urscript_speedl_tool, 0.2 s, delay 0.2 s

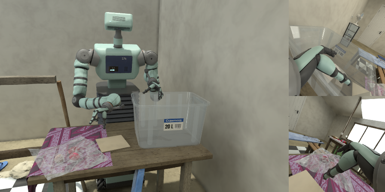R -233 392 931, -6 77 -63, -62 -53 -58, 54, tips 13 -6 105, 13 85 105, 5 37 62. L 48 267 1100, -46 44 -77, -88 -15 44, 81, tips 13 10 103, 18 -89 104, 3 -89 105. Camera 1109, 0 24 97, 100 -2 0

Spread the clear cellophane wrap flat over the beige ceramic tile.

speedl(in_tool([-0.031, -0.039, 0.079, -0.11, -0.01, -0.05]), a=5) # right
rq_move(147) # right
set_thumb([0.000, 0.032, 0.000]) # right
set_index([0.000, -0.013, -0.003]) # right
set_middle([0.000, 0.000, 0.000]) # right
speedl(in_tool([0.000, 0.000, 0.000, 0.00, 0.00, 0.00]), a=5) # left
rq_move(0) # left
set_thumb([0.000, 0.000, 0.000]) # left
set_index([0.000, 0.000, 0.000]) # left
set_middle([0.000, 0.000, 0.000]) # left
